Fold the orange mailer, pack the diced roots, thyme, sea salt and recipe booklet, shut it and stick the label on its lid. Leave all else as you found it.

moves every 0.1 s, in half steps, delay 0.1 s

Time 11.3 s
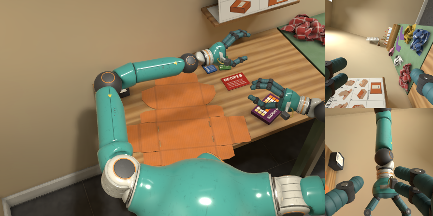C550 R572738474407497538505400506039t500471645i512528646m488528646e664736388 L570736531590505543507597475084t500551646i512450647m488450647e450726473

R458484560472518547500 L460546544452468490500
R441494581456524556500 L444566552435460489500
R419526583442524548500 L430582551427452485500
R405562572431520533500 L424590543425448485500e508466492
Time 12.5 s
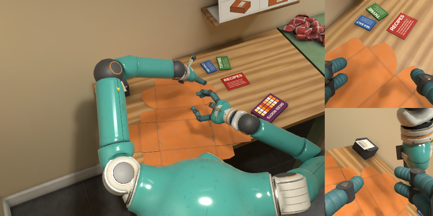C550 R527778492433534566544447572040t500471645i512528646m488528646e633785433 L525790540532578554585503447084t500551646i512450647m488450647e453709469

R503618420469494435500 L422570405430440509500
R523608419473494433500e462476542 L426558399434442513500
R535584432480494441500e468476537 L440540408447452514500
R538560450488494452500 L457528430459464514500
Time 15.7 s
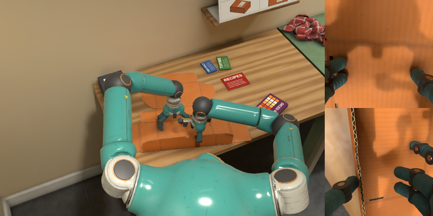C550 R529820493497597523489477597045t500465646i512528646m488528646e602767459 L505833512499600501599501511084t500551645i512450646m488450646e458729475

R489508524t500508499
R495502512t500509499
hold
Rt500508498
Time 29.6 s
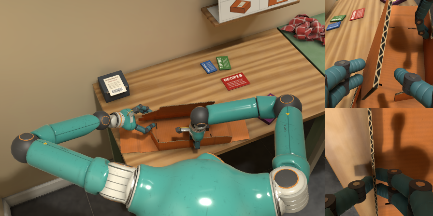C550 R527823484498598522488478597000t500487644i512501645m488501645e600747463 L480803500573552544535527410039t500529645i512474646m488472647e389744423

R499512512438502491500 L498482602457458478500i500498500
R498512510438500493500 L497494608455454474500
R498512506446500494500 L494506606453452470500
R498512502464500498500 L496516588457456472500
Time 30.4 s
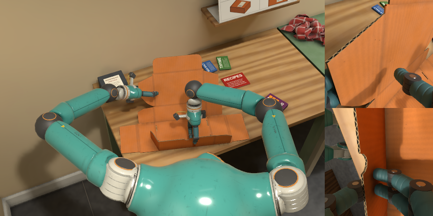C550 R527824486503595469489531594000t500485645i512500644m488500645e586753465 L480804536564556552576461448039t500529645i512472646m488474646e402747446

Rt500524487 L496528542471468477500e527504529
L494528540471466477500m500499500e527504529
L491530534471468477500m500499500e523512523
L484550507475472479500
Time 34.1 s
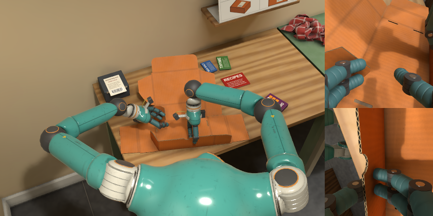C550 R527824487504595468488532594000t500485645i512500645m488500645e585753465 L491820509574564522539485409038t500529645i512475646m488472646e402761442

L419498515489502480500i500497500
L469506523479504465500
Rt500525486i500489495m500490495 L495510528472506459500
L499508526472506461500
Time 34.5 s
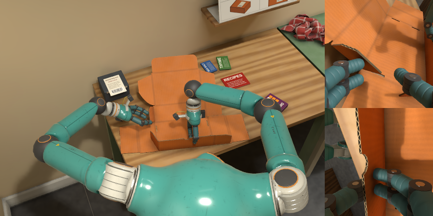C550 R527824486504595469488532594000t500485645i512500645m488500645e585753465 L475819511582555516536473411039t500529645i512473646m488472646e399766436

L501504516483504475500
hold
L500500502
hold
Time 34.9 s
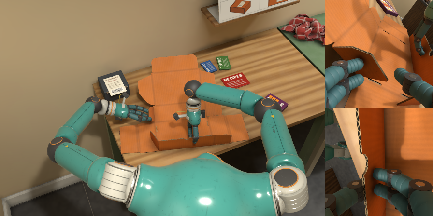C550 R527824486504595468488532594000t500485645i512500645m488500645e585753465 L476820514591540507526455415040t500529645i512472646m488472646e406774441

Lt500501500m500499500
Lt500512502i500489502m500488502
Lt500538500i500464501m500463501
Lt500557491i500440491m500440491
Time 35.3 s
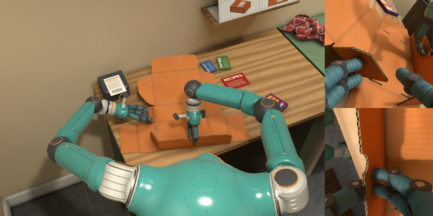C550 R527824486504595468488532594000t500485645i512500645m488500645e585753465 L476820514591541507527455415051t500535647i512467647m488467648e406774441

Lt500556482i500445487m500445487
Lt500540480i500461483m500462483
Lt500521486i500477486m500478486
Lt500510493m500488491
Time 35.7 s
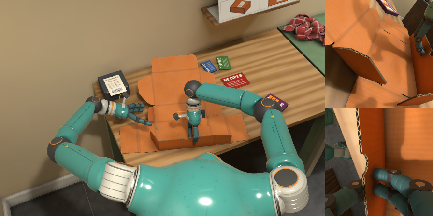C550 R527824486504595468488532594000t500485645i512500645m488500645e585753465 L476820514591541507527455415126t500592634i512410638m488410638e406774441

Lt500507494
hold
L508502500t500495503i500506503m500505503
L534506497t500495504
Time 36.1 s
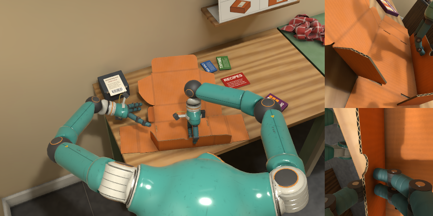C550 R527824486504595468488532594000t500485645i512500645m488500645e585753465 L476820514591541507527455415126t500602626i512397629m488398629e406774441

L560508495t500495504
L572506501t500496503i500503501m500504501
L568502507m500501500
L554498510t500493504i500505503m500504502
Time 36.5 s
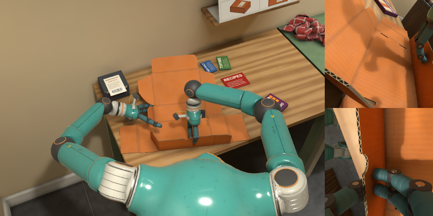C550 R527824486504595468488532594000t500485645i512500645m488500645e585753465 L488821514591541507527455415126t500596631i512405633m488405633e409777442

L538490504502500498500t500499501i500502501m500501501
Rm500491496 L520486489508504498500t500501500i500501500m500501500
L505484474516508497500m500499500
L498488464520510495500e477502473
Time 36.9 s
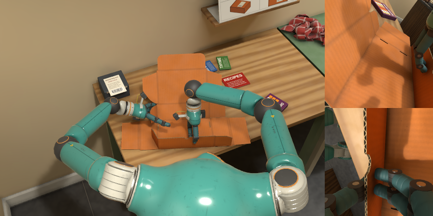C550 R527824487504595468488532594000t500486644i512501645m488500644e585753465 L494819513591540508526458413126t500594632i512406634m488407634e411778444

L498498458522510493500i500499500e479510467
L498504458522510491500e482516463
L498506458522510491500i500499500
L498508464520508491500m500501500
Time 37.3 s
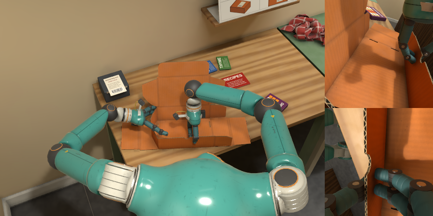C550 R527824487504595468488532594000t500486644i512501645m488500645e585753465 L494818505594534508519471406126t500595632i512404632m488404633e406779437

L501514470518508493500i500502501
L499520476522508497500i500503502m500504502
L497524482528510501500i500503502
L498526488528512501500m500504502
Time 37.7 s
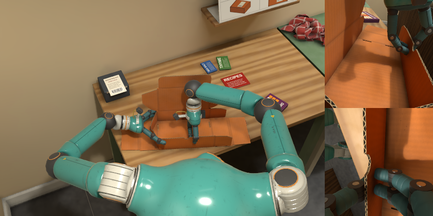C550 R527824486504595468488532594000t500486644i512501645m488500645e585753465 L493821500595529509514487402126t500595632i512405633m488404632e405784431

L498522492522510501500i500503502
L502514494512506501500
Li500504502m500503501
L504504494500504500500
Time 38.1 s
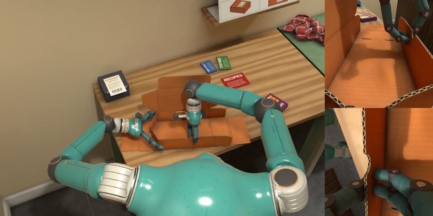C550 R527824486504595468488532594000t500486644i512501645m488500645e585753465 L492824499595529509510500400126t500595632i512404632m488406634e406787429

Rt500525485m500492497 Li500504502m500502501
hold
L506504494i500503502
L508504496500506500500m500500501
L510504500500510500500m500499500
L512502499498512500500
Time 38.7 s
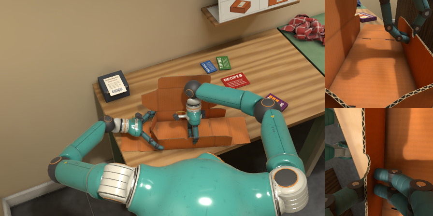C550 R527824486504595468488532594000t500486644i512501645m488500645e585753465 L492825499595529509509501400126t500595632i512406633m488407634e406788429

L514502501498510500500
L512502498498508500500m500501500
L510502496
hold
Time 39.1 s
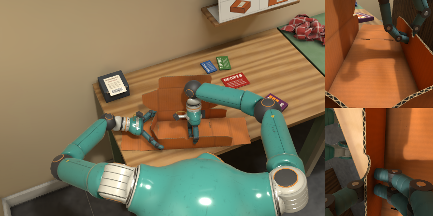C550 R527824486504595468488532594000t500485644i512501645m488499645e585753465 L493825500596529505505501400126t500595632i512405633m488406634e408788431

L508502496500506500500
Li500504503m500499500
hold
Lt500494504i500502501m500501500
Lt500487510i500501501m500500499
Lt500488509m500499500
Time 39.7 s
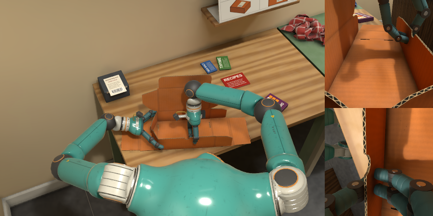C550 R527824486504595468488532594000t500485644i512501645m488499645e585753465 L493825500596529505505501400126t500593634i512404633m488406634e408788431

Lt500489508m500498499
Lt500499500m500502501
Lt500496501i500506504m500510505
Lt500497501m500509505
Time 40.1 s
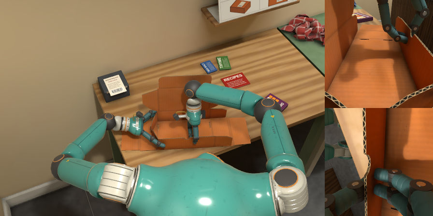C550 R527824486504595468488532594000t500485644i512501645m488499645e585753465 L493825500596529504504500400126t500585640i512402631m488405633e408788431

Li500507505m500506504
Li500506504m500504503
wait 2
R502506496516504511500t500519490i500492497m500495498 Lm500505503
R508502490535510525500t500506498i500498500m500498500
R511500484541512530500t500499500i500501500m500501500e610486487
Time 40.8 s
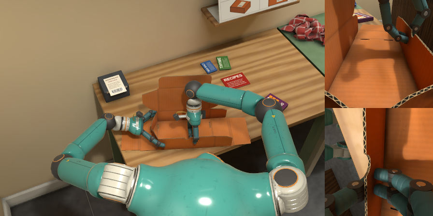C550 R527824486502596473488527595000t500485644i512501645m488499645e589753465 L493825500596529505505501400126t500584640i512404632m488408635e408788431

R513498483537512526500t500497500i500502500m500502500
R515498485523508513500t500496500i500503499m500503499
R524498489t500495500i500505500m500505500
R550502500501500520500t500486501i500519501m500518500 Lt500497502i500501501m500502501
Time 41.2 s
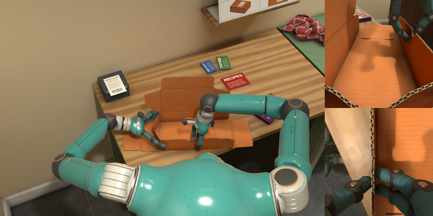C550 R530823483484599499493500600003t500483644i512503645m488502645e608750461 L494825499596529503503501400126t500584640i512407635m488410636e408788432

R581506511496500544500t500479501i500523501m500533500
R605508518493500560500t500478501i500528501m500527501
R613508525493498568500t500486500i500521500m500522501
R603508532495500564500t500496500 Li500502501
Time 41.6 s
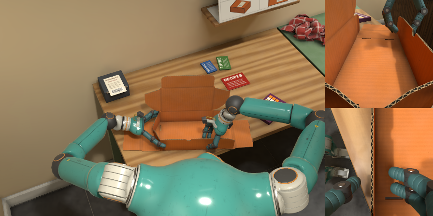C550 R544824484458591497494500600045t500464645i512525646m488528646e631756448 L494825499596529503503501400126t500584640i512407634m488410636e408788432

R590510536496500558500t500502500
R558508538498500544500
R524506537497500530500
R498502540499500514500e475520519
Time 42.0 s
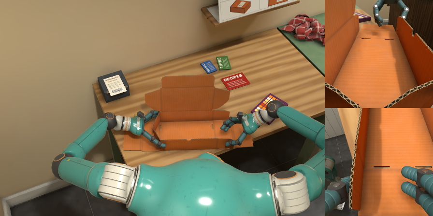C550 R562825491425566495493500600060t500460645i512537646m488538646e644768432 L494825499596529503503500400126t500584640i512407635m488410636e408788432

R488502547e467506531 Lt500496502i500503502m500504503
R476500549e460504538 Lt500495502m500505503
R462502546e454506540 Lt500495502i500505502m500506503
R445502534t500502500e453506536 Lt500495502i500504502m500504502
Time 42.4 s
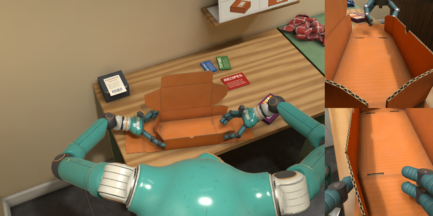C550 R560825500421561495493500600060t500460645i512538646m488538646e637771438 L493825500596529503503501400126t500581642i512408635m488411637e408788432

R441500524e459504530 Lt500499501i500502501m500501501
R491500518e483500513 Lt500499501
R557502518e508496496 Lt500499501i500502502m500500501
R597500528e514494493 Lt500497501i500503502m500502501
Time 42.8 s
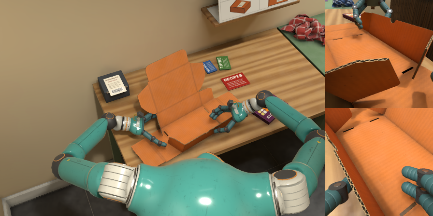C550 R552825506422562495493500600059t500461646i512538646m488538646e629772444 L493825499596529503503500400126t500578643i512410636m488415639e408788432

R600502536e498494504 Lt500496502i500504502m500503502
R570502537t500499500e483494517 Lt500495502i500504502m500504502
R529500525t500499500 L498500500t500495502i500504502m500504502
R502502508500500500500 Lt500495502i500504502m500504502
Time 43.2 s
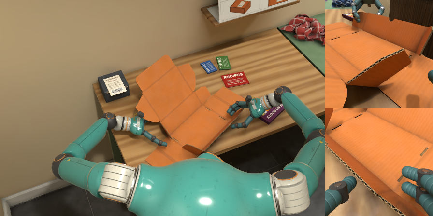C550 R571825513421561495494500600059t500461646i512538646m488538646e630770445 L494825499596529503503500400126t500574645i512414638m488417640e408788432

Lt500495502i500504502m500504502
Lt500495502i500505503m500504503
R500500500 Lt500495501i500505502m500505502
Lt500495501i500505502m500505502
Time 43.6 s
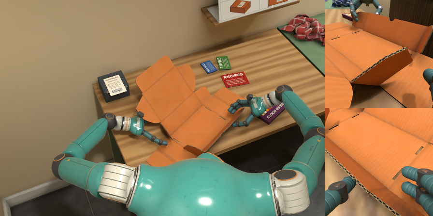C550 R571825514421561495494499600060t500461645i512538646m488538646e628770445 L493825499596529503503500400126t500568647i512418640m488421643e408788432

Lt500495502i500505503m500505502
R506504508 Lt500493502i500509505m500509504
R511508514 Lt500510497i500506505m500502502
R499506520 Lt500512496m500499501
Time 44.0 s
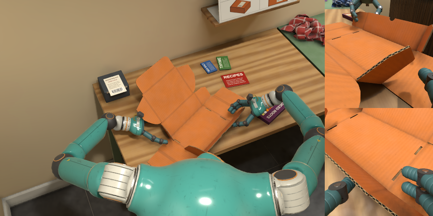C550 R572825515421562495494500600060t500461645i512538646m488538646e628770446 L493825499596529503503500400120t500562649i512423643m488428646e408788432

R479502519 Lm500497500
R454500510
R440500495
R455500466
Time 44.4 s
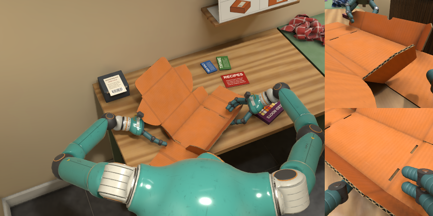C550 R568826518421561495494500600060t500461645i512538646m488538646e622771449 L493825499596529503503500400126t500573646i512426646m488427647e408788432

R480500441t500501500
R485500433e560500459
R474500441
R456500454498500500500 Li500501501
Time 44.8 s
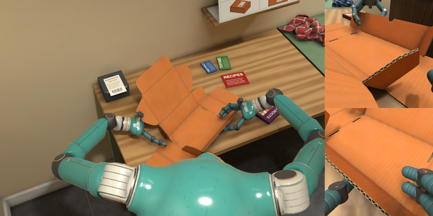C550 R561826508421562496494499600060t500461645i512538646m488538646e631772443 L494825499596529503503500400126t500574645i512427647m488427647e408788432

R448500464
R479500479 Li500502501
R520500491
R548494498
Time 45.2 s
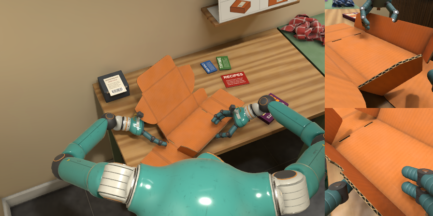C550 R553826500422562495494500600059t500461645i512538646m488538646e634772440 L493825499596529503503500400126t500574645i512426647m488427647e408788432

R558490498500502502500
R567486475500510508500e554488450 Li500501500
R572486447501520514500
R577486433501524518500 Li500500499
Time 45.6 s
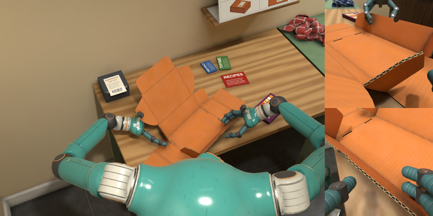C550 R564824498420560498497500600059t500461645i512538646m488538646e641771433 L493825499596529503503500400126t500574645i512428647m488427647e408788432

R573486433501524518500 Li500499499
R546490456501516512500
R517496483
Rm500499500 Li500499500
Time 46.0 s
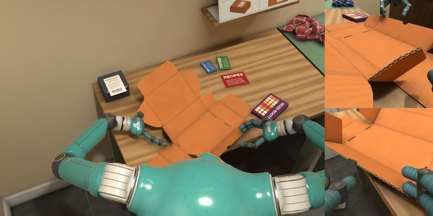C550 R578821485415551512513499599060t500461645i512538646m488539646e655769413 L494825499596529503503500400126t500574645i512428647m488427647e408788432

hold
Rm500499500
Rt500503500i500497500m500496500 Lt500503499i500497499m500497499
R502490500t500505500i500495500m500495500 L490498500t500511494i500489494m500489494
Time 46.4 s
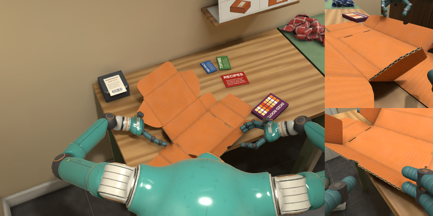C550 R578820485414550512513499599059t500461645i512538646m488538646e655769412 L493825499596529503503500400126t500574645i512427646m488427647e408788432

R506478500t500505500 L478498499t500520488i500481488m500481488
R510464498504500498500t500505500i500495500m500495500 L458498498t500518488i500482488m500482488
R510456496510496494500t500501500i500500501m500499500 L442496496t500512491
R500462494525490479500t500506499i500496500m500496500e514450495 L424494497
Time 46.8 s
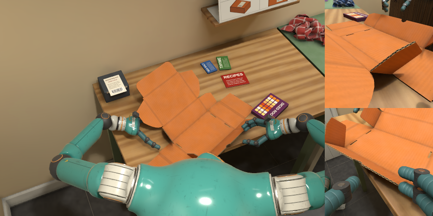C550 R580815485415551513513497599049t500467646i512533646m488533646e657766411 L487824499596529503503501400126t500592635i512410636m488410636e407787431

R486476493543484464500t500502500i500498500m500498500e512444499 L412492498
R474488491554476454500t500505499i500496499m500496499e508446508 L406490498
R470496489558468446500t500499500i500499500m500499500 L408492496
R466496489558462442500m500499500 L424492495
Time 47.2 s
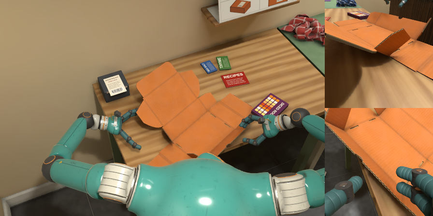C550 R576811483430569520493465593042t500470645i512530646m488530646e659755411 L468823499596529503503500400126t500596631i512407634m488406634e402783427

R466496491554460440500 L444492498e498498494
R466508495546462442500 L468498499e502506496
R468514503536466448500 Le502504500
R474524507523478465500 L500502500
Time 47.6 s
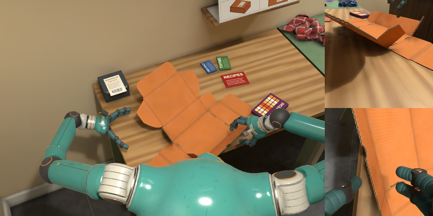C550 R570812482456584532449448568044t500469645i512530646m488530646e656749420 L457821498596529503503500400126t500596631i512407634m488406634e400782426

R482522511511490482500
R492518504
R498506502
R500502500500500500500
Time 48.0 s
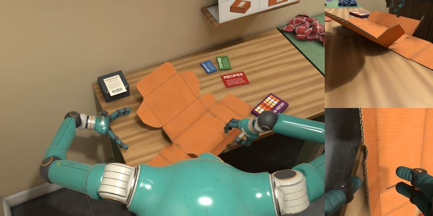C550 R567816484464587535438450560044t500469645i512530646m488530646e652753427 L458821498596529503503500400126t500596631i512407634m488406634e400782426

hold
R500504500502500502500t500503500i500497500m500497500
R504518498510500512500t500504500i500495500m500496500
R510536496521500523500m500496500
R508540498521500523500t500504500i500495500m500496500
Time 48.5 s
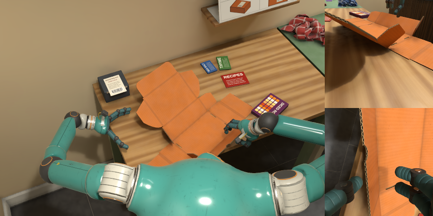C550 R567817484461584538439446558040t500471645i512528646m488528646e653755425 L457821498596529503503500400126t500596631i512407634m488406634e400782426

R496534502515500515500t500504500i500495500m500496500
R488528508508500510500t500504500i500495500m500496500
R488524510504500506500t500504500i500495500m500496500
R492516508502500502500t500504500i500495500m500496500
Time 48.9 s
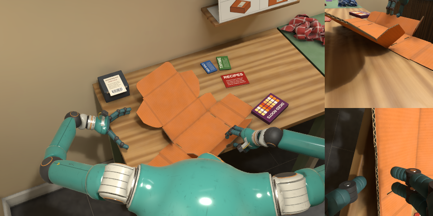C550 R566825484451574547447433551030t500475645i512522646m488524646e655762418 L458821498596529503503500400126t500596631i512407634m488406634e400782426

R496510506t500504500i500495500m500496500
R496504502t500504500i500495500m500496500
Rt500504500i500495500m500496500
Rt500504500i500495500m500496500
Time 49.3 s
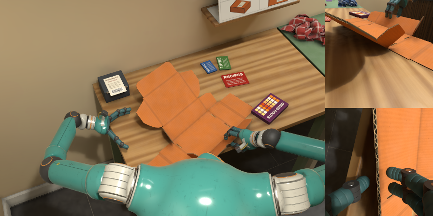C550 R565827486451573547447432551021t500480645i512517646m488519646e654765418 L458821498596529503503500400126t500596631i512407634m488406634e400782426

Rt500504500i500495500m500496500
Rt500504500i500495500m500496500
Rt500504500i500495500m500496500
Rt500504500i500495500m500496500
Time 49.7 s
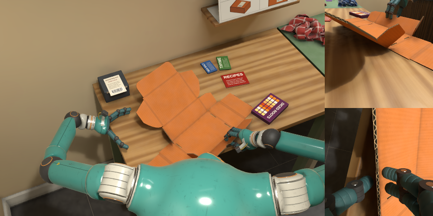C550 R565827486451573547447432551011t500485645i512511647m488515646e654765418 L458821498596529503503500400126t500596631i512407634m488406634e400782426

Rt500504500i500495500m500496500
Rt500504500i500495500m500496500
Rt500504500i500500499m500496500
Rt500499500m500496500
Rm500496500
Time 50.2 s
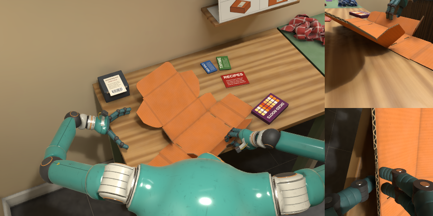C550 R565827486451573547448432551001t500490645i512507647m488509646e654765418 L458821498596529503503500400126t500596631i512407634m488406634e400782426

R500500502500500498500t500503499i500496499m500498499 Lt500496503i500503502m500504502
R492494508487500485500t500513495i500489496m500492496 Lt500497502i500502502m500502502
R485488515471500469500t500521489i500483492m500486492 Li500503502m500503502
R475482521458500456500t500523487i500482491m500483491 Lt500498502m500502502
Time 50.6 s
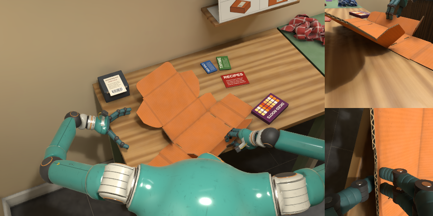C550 R565827486454577545445436553000t500490645i512507646m488507646e652764421 L458821498596529503503500400126t500593633i512408635m488408635e400782426

R471482523452500450500i500482491 Lt500494504i500506503m500506503
R473486519456498454500t500521488m500484492 Lt500501500i500501501m500502501
R479490515464500461500 Lt500500501m500500499
R485496513469500465500 Lt500501499i500498499m500498499
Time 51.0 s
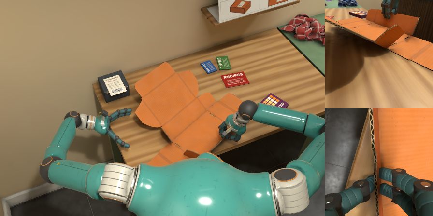C550 R560824490483597517430476567000t500492644i512506646m488506645e635757445 L458821498596529503503500400126t500590636i512412637m488412637e400782426

R485498513469500467500
R486500511464500461500
R488502506460500456500
R488500501471498465500
